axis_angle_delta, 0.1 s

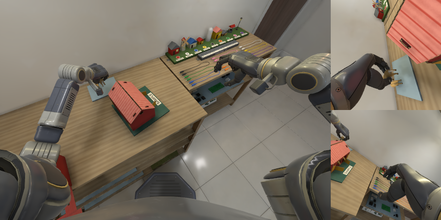R 470 -215 1159, 33 18 -93, 80 46 37, 48, tips 15 15 125, 24 78 126, 6 78 125, -10 40 66, -21 39 60. L 629 362 976, 31 43 -84, -81 59 0, 19, tips 16 -30 124, 23 -66 125, 7 -63 125, -10 -42 56, -22 -42 51. Base. Head 0 58. Camera 103 0 1508, 53 0 -85, 0 -100 0

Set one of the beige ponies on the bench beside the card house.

right position: 0.0 0.0 0.0; rotation: -0.53 -0.85 -0.07 0.1; gripper: 4.8; thumb: 0.0 0.0 0.0; index: 0.0 0.0 0.0; ring: 0.0 0.0 0.0; little: 0.0 0.0 0.0
left position: -4.9 0.9 0.6; rotation: -0.01 0.01 1.00 8.3; gripper: 0.5; thumb: 0.0 -0.9 -0.2; index: -0.1 0.5 -0.1; middle: 0.0 0.6 -0.2; ring: 0.0 0.0 0.0; little: 0.1 0.1 0.0
base: 0.0 0.0 0.0
head: 0.1 0.0
